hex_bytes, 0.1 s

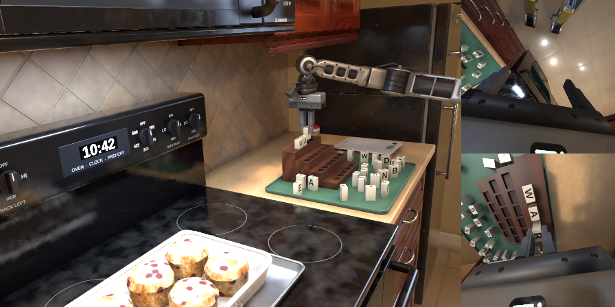R 235 320 1274, 1 100 0, -83 1 55, 15. L 547 194 785, 0 100 0, 25 0 -97, 110. Camera 470, -2 29 96, 100 6 0

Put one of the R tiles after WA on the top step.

80480081B7FA7FA808FFF800800800800800800000
